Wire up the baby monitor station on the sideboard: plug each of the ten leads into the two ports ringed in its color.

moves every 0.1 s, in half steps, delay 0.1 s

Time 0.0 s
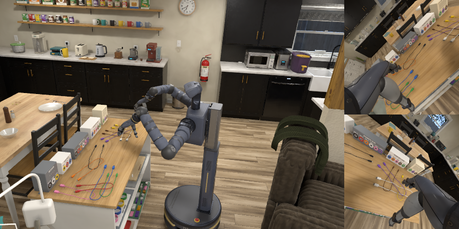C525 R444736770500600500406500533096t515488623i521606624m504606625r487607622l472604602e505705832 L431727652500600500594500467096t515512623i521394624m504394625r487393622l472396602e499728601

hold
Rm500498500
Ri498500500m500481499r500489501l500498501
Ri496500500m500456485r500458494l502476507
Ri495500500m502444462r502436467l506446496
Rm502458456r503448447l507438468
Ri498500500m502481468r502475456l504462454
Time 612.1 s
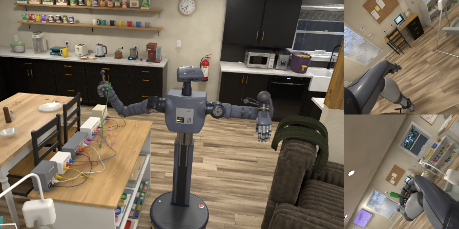C525 R404645650575485436435498424000t517536607i519553608m507544567r490542559l478540554e411721734 L629684583500600500515500599096t515512623i521394624m504394625r487393622l472396602e666686659

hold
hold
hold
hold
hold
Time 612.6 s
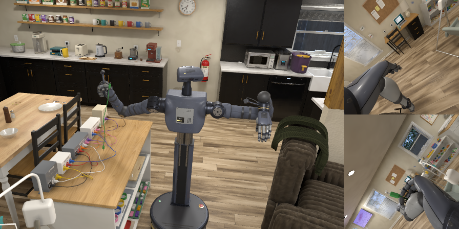C525 R404645650575485436435498424000t517536607i519553608m507544567r490542559l478540554e411721734 L629684583500600500515500599096t515512623i521394624m504394625r487393622l472396602e666686659

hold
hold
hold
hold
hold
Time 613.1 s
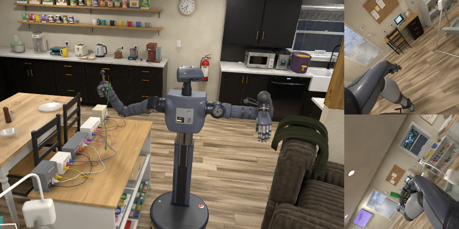C525 R404645650575485436435498424000t517536607i519553608m507544567r490542559l478540554e411721734 L629684583500600500515500599096t515512623i521394624m504394625r487393622l472396602e666686659

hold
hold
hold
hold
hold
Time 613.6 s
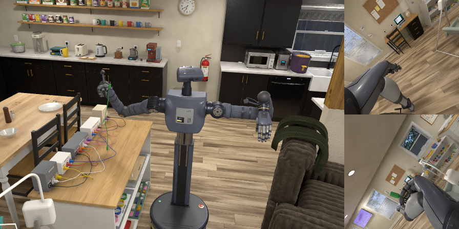C525 R404645650575485436435498424000t517536607i519553608m507544567r490542559l478540554e411721734 L629684583500600500515500599096t515512623i521394624m504394625r487393622l472396602e666686659

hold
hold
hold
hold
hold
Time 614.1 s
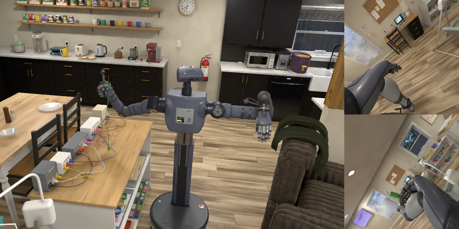C525 R404645650575485436435498424000t517536607i519553608m507544567r490542559l478540554e411721734 L629684583500600500515500599096t515512623i521394624m504394625r487393622l472396602e666686659

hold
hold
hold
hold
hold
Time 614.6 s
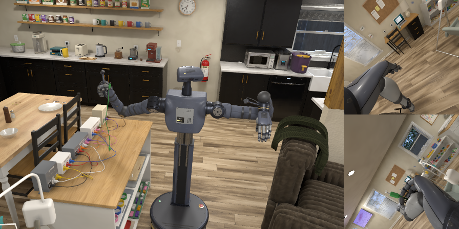C525 R404645650575485436435498424000t517536607i519553608m507544567r490542559l478540554e411721734 L629684583500600500515500599096t515512623i521394624m504394625r487393622l472396602e666686659

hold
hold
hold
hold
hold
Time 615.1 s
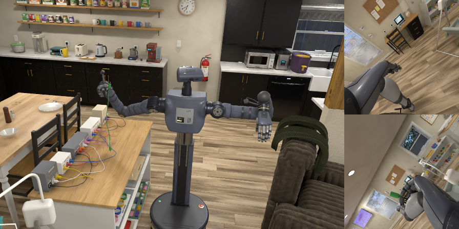C525 R404645650575485436435498424000t517536607i519553608m507544567r490542559l478540554e411721734 L629684583500600500515500599096t515512623i521394624m504394625r487393622l472396602e666686659

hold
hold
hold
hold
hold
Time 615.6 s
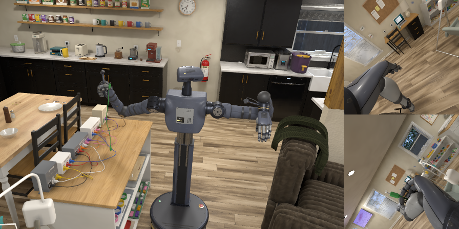C525 R404645650575485436435498424000t517536607i519553608m507544567r490542559l478540554e411721734 L629684583500600500515500599096t515512623i521394624m504394625r487393622l472396602e666686659

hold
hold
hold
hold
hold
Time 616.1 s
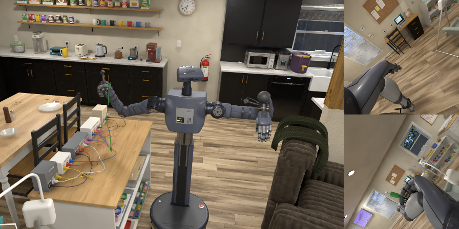C525 R404645650575485436435498424000t517536607i519553608m507544567r490542559l478540554e411721734 L629684583500600500515500599096t515512623i521394624m504394625r487393622l472396602e666686659

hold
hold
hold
B497500500
B490500500
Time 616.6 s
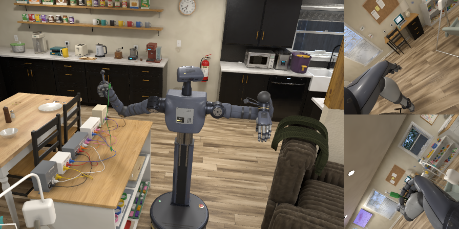C525 R404645650575485436435498424000t517536607i519553608m507544567r490542559l478540554e411721734 L629684583500600500515500599096t515512623i521394624m504394625r487393622l472396602e666686659

B481500500
B471500500
B461500500
B453500500
B446500500
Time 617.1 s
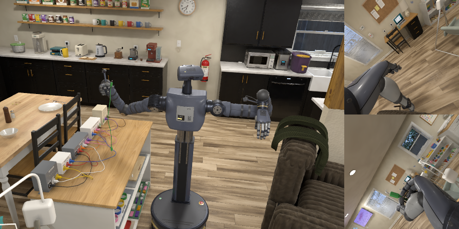C525 R406645661575485436435498424000t517536607i519553608m507544567r490542559l478540554e413721746 L630685594500600500515500599096t515512623i521394624m504394625r487393622l472396602e668686671

B440500500
B435500500
B432500500
B430500500
B430500501
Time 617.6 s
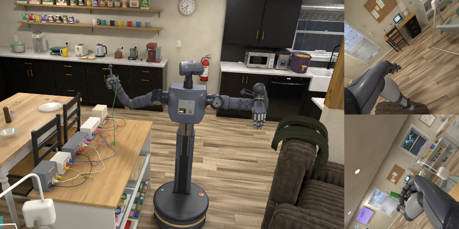C525 R411645693575485436435498424000t517536607i519553608m507544567r490542559l478540554e418721778 L635685626500600500515500599096t515512623i521394624m504394625r487393622l472396602e673686703

B431500501
B433500500
B437500500
B442500500
B449500500
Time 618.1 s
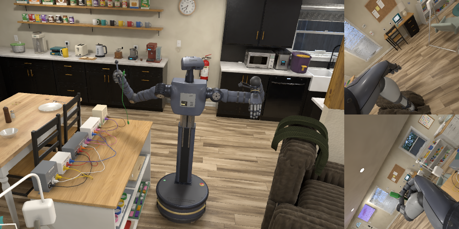C525 R416645730575485436435498424000t517536607i519553608m507544567r490542559l478540554e423721813 L641684663500600500515500599096t515512623i521394624m504394625r487393622l472396602e678686739

B456500500
R500502493500500500500 B465500500
B474500500
B484500500
B493500500
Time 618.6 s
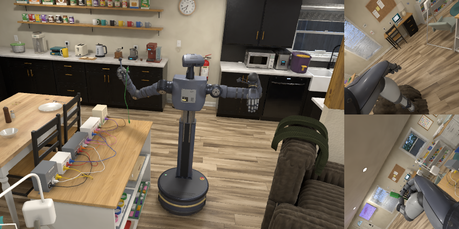C525 R420645752575485436435498424000t517536607i519553608m507544567r490542559l478540554e427721835 L644684685500600500515500599096t515512623i521394624m504394625r487393622l472396602e681686760

hold
hold
hold
hold
hold
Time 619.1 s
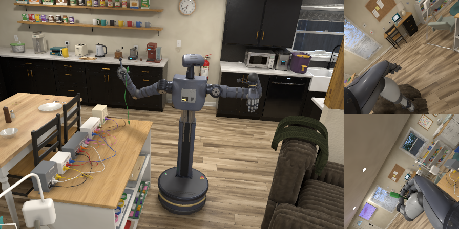C525 R420645752575485436435498424000t517536607i519553608m507544567r490542559l478540554e427721836 L644685685500600500515500599096t515512623i521394624m504394625r487393622l472396602e682686762

hold
hold
hold
hold
hold
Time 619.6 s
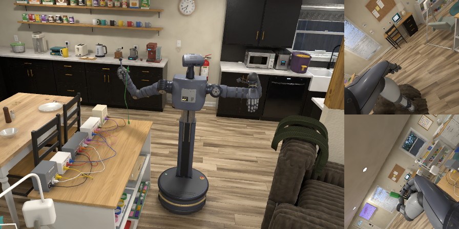C525 R420645752575485436435498424000t517536607i519553608m507544567r490542559l478540554e427721836 L644685686500600500515500599096t515512623i521394624m504394625r487393622l472396602e682686762

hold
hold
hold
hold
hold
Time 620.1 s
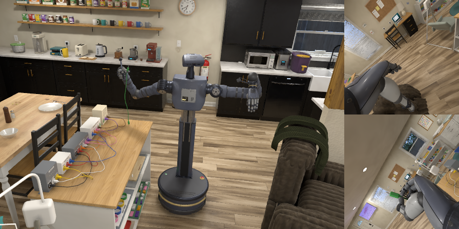C525 R420645753575485436435498424000t517536607i519553608m507544567r490542559l478540554e427721836 L644684686500600500515500599096t515512623i521394624m504394625r487393622l472396602e682686762

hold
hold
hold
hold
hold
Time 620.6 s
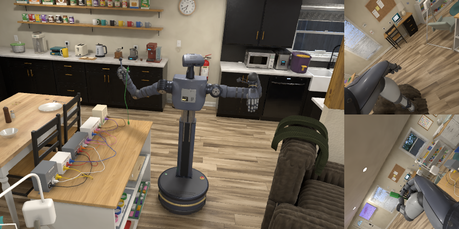C525 R420645753575485436435498424000t517536607i519553608m507544567r490542559l478540554e427721836 L644684686500600500515500599096t515512623i521394624m504394625r487393622l472396602e682686762

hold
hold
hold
R501512502503502505500
R501528504507504510500
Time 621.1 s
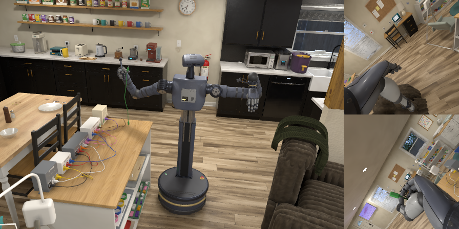C525 R420645753575485436435498424000t517536607i519553608m507544567r490542559l478540554e427721836 L644684686500600500515500599096t515512623i521394624m504394625r487393622l472396602e682686762

R500552507511506517500
R499574510518508524500m500499501r500499501l501500501
R497594517522512529500e541526530
R494606523524514532500e550528536
R491610530525516531500e558532536
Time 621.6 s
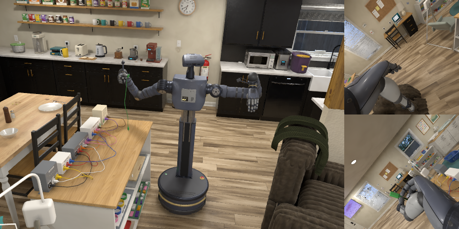C525 R419661755571506430430495428000t517536607i519553608m507544568r490541560l479540555e433726841 L644684686500600500515500599096t515512623i521394624m504394625r487393622l472396602e682686762

R485608536526518528500t501504498i501496498e563532533
R478606543525522524500m500501499r500501499l500501499e570532533
R473604549523526521500t501505497m500501498r500501498e576530531
R467600555523530516500i501495497l500501498
R464596558521534510500m500500498r500501498
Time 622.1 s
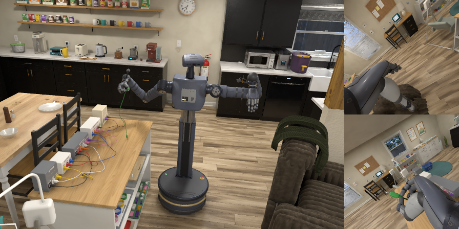C525 R414692764552538424420492441000t517536607i519553608m507544567r490542559l478541554e451735850 L644685686500600500515500599096t515512623i521394624m504394625r487393622l472396602e682686762

R460596560521538506500
R460594560521540503500
R460594560522544500500
R460594560522548497500
R461592561523550492500
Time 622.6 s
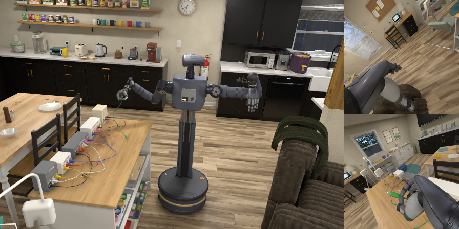C525 R402718780522555419404496471000t517537607i519552608m507544565r490543558l478541553e472741855 L644684686500600500515500599096t515512623i521394624m504394625r487393622l472396602e682686762

R463590560523552487500
R463588560522554486500
R465586559520556487500
R469580559519558485500
R473576556518558483500e510532467
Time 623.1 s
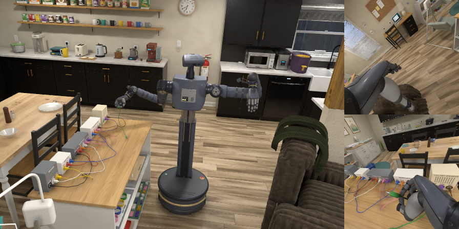C525 R391743797491570429402508519000t517537607i519552608m507544565r490543558l478541553e486744855 L644684686500600500515500599096t515512623i521394624m504394625r487393622l472396602e682686762

R473570554515560483500e498536461
R474568551512560482500
R477566549512562482500
R479564548512562482500
R482560545511562483500
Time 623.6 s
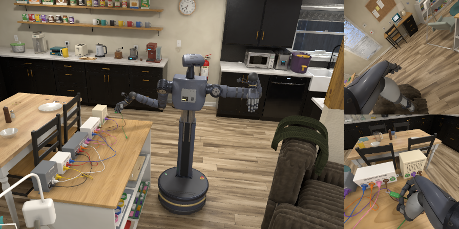C525 R383762812470581449429516568000t517537607i519552608m507544565r490543558l478541553e486752845 L644684686500600500515500599096t515512623i521394624m504394625r487393622l472396602e682686762

R483558543511562483500
R486556540511562483500e454520459
R488552537512562482500
R493548533513558484500
R494544528514556486500
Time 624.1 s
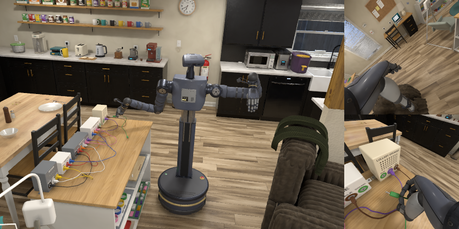C525 R379778824462590478479515597000t517537607i519552608m507544565r490543558l478541553e476759834 L644685686500600500515500599096t515512623i521394624m504394625r487393622l472396602e682686762

R495540525516550487500t501504498i501496498
R493536522516544487500t501505498e450498468
R485532517513534491500t501504498i500497498m500500501r500499501e454494478
R476530514508522494500m500500502l500499501
R472528509503510498500r500499502
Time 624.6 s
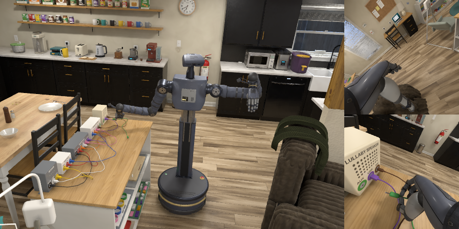C525 R377788832468595506522502597000t517536607i520552608m507544565r490542558l478541553e463760824 L644684686500600500515500599096t515512623i521394624m504394625r487393622l472396602e682686762

R473522506502504499500m500500502l501499502
R481514503
R487508502
R494504502
hold
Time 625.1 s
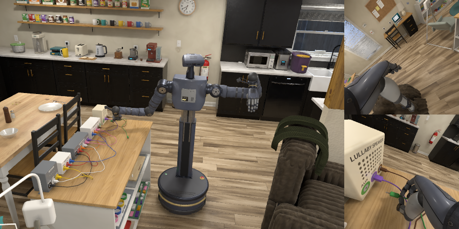C525 R371794834470595509527499596000t517536607i519553608m507544567r490541560l479540555e457758821 L644684686500600500515500599096t515512623i521394624m504394625r487393622l472396602e682686762

hold
hold
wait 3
R491502501501498504500
R481504500501496509500
R474506500502494511500
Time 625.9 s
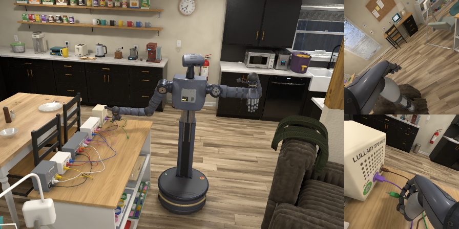C525 R370794834468594509526500596000t517536607i519553608m507544567r490541560l479540555e457758821 L644684686500600500515500599096t515512623i521394624m504394625r487393622l472396602e682686762

R468506502503494512500
R466504503501496509500
R471500503
R478500503499500503500
R483500504
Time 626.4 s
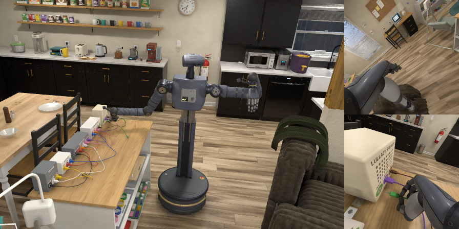C525 R362795834461592509523500597000t517536607i519553608m507544568r490541560l479540555e454757820 L644684686500600500515500599096t515512623i521394624m504394625r487393622l472396602e682686762

R491500501
hold
hold
hold
R498500501
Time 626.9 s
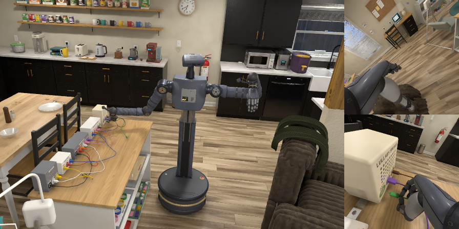C525 R360795834460591509523501597000t517536607i519553608m507544568r490541560l479540555e452757820 L644684686500600500515500599096t515512623i521394624m504394625r487393622l472396602e682686762

hold
hold
hold
R497498502502500499500
R494496502
R491498501501500497500
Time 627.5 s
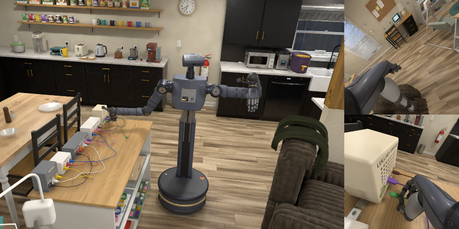C525 R359795835461592509523500597000t517536607i519553608m507544568r490541560l479540555e452756820 L644684686500600500515500599096t515512623i521394624m504394625r487393622l472396602e682686762

R493500500
R494500502
R494500502
R492500503
R491500501
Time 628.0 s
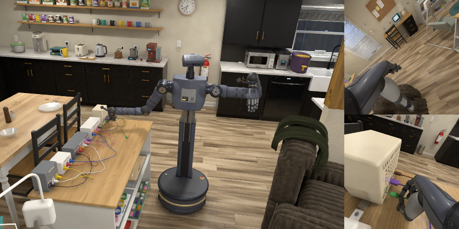C525 R358795835462592509523500597000t517536607i519553608m507544568r490541560l479540555e450755819 L644684686500600500515500599096t515512623i521394624m504394625r487393622l472396602e682686762

hold
hold
hold
R493500500t501506498i501495498
R487500502t501508496i501493496m500500499r500500499l500501499
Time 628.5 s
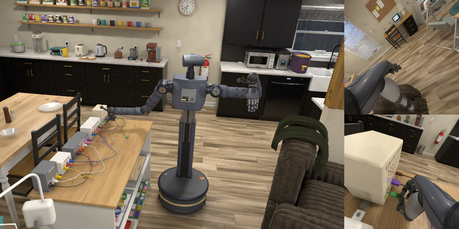C525 R357795835462592509523500597000t517537607i519553608m507544568r490541560l479540555e449755819 L644685686500600500515500599096t515512623i521394624m504394625r487393622l472396602e682686762

R483498499t502510495i502491495m500500497r499501498l500501498
R483498499t502510494i502490494r500501497
R478498500m500500497l500501498
R477498501m500501498r500501498
R476498499l500501499
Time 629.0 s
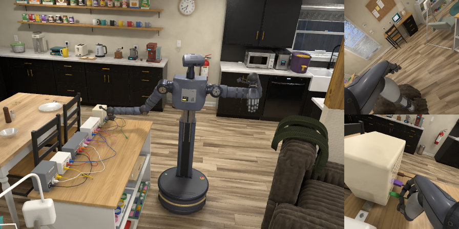C525 R354794835462592510523499597000t517537607i519553608m507544565r490542557l478541552e446753818 L645685686500600500515500599096t515512623i521394624m504394625r487393622l472396602e682686762

R471496500
R469496501
R472496502
R484498501e498496508
R494498502
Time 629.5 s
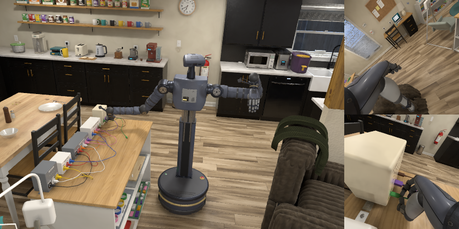C525 R354795835463592510524499597000t517537606i519553608m507545563r490543556l478542551e445753817 L646685686499600500515500599096t515512623i521394624m504394625r487393622l472396602e682686762

R501500502
R504498499
R504498499
Rt502508496i501493496m500500499r500500499l500500499
Ri501492495
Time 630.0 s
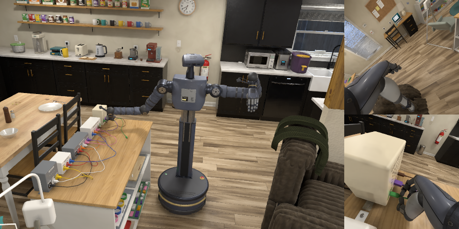C525 R354795835462592509523500597000t517537607i520553608m507545563r490543556l478542551e447754819 L644684686500600500515500599096t515512623i521394624m504394625r487393622l472396602e682686762

R503500501t501510495i501491494
Rt501511494i501490493
hold
R504500499i502490494
R507500500
hold
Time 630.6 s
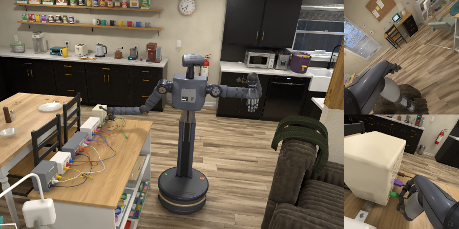C525 R354795835462592509523500597000t517537607i519552608m507545562r490543556l478542551e447754819 L644684686500600500515500599096t515512623i521394624m504394625r487393622l472396602e682686762

R506500501
R498498501
R491498501
R487498499t502510495i502492495
R483498499t502511494i502491494
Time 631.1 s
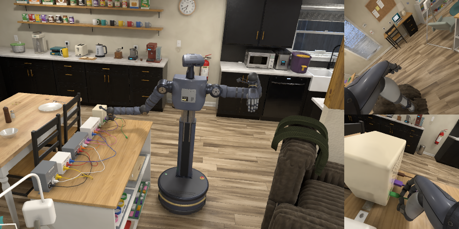C525 R354795836462592509523500597000t517537607i519552608m507545562r490543556l478542550e446753819 L644685686500600500515500599096t515512623i521394624m504394625r487393622l472396602e682686762

R480498499i502490494
R474498500
R469498501
R467496500
R465496502
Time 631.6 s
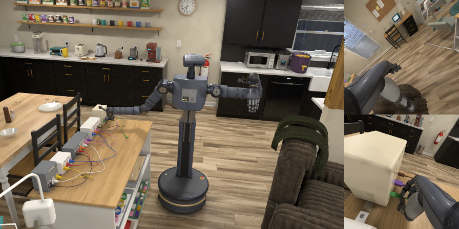C525 R354795835463592510524499597000t516537606i519553608m507545562r490543556l478542550e445752818 L646685685499600500515500599096t515512623i521394624m504394625r487393622l472396602e682686762

R468498502
R482498502
R495500503
R501500502
R506500501
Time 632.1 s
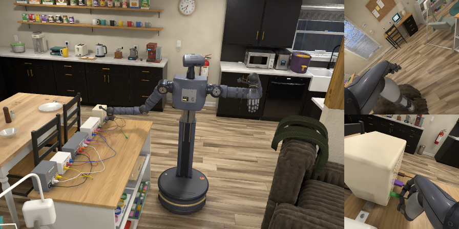C525 R354795835462592509523500597000t516537607i519553608m507545562r490543556l478542550e446753818 L645685686500600500515500599096t515512623i521394624m504394625r487393622l472396602e682686762

hold
Rt502508496i501493496
Rt502509495i502492495
Rt502510495i502491495
Rt502511494i502491494
R502500499t502507496i501496496m500500502r500499502l500499501
Rt501499499i500504499m500499507r500498506l501498505
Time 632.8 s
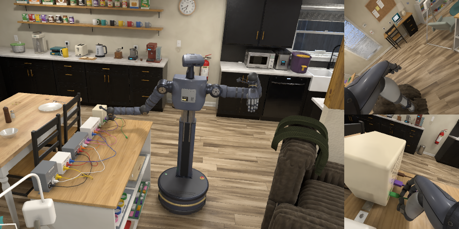C525 R354795836462592509523500597000t517537607i519552608m507545562r490543556l478542550e447754818 L644684686500600500515500599096t515512623i521394624m504394625r487393622l472396602e682686762

Rt501494499i499510499m499499510r500497507l501498508
Rt500493500i498511500r500499507l501499505
R503496501i499508501m500500505
R504488499t500498500m500500502r500501503l500500502
R513478498i500500501m500500502r500500502
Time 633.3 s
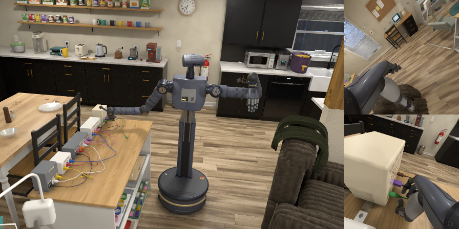C525 R355794835462592509523500597008t517530607i518564608m506544573r490540564l479540557e447754819 L644684686500600500515500599096t515512623i521394624m504394625r487393622l472396602e682686762

R521468496i500499500
R533462492500496500500l500499501e526508521
R543460489499490498500e536510526
R546466482498480497500e546512530
R544476476497468495500e551510531
